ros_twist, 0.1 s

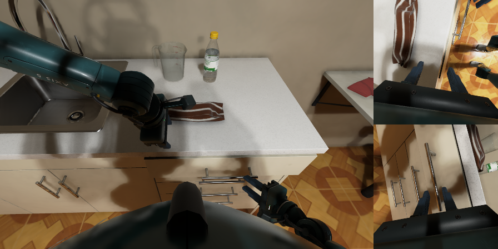R 360 -205 823, 77 46 -44, 50 0 87, 31. L 419 56 1020, 33 -17 -93, -94 1 -34, 60. Base. Head 0 48. Camera 108 0 1403, 67 0 -74, 0 -100 0

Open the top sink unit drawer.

right_twist: {linear: {x: 0.041, y: 0.017, z: -0.026}, angular: {x: 0.00, y: 0.00, z: 0.00}}
right_gripper: {position: 0.031}
left_twist: {linear: {x: 0.000, y: 0.000, z: 0.000}, angular: {x: 0.00, y: 0.00, z: 0.00}}
left_gripper: {position: 0.060}
cmd_vel: {linear: {x: 0.000, y: 0.000}, angular: {z: 0.00}}
head: {pan: 0.00, tilt: 0.00}
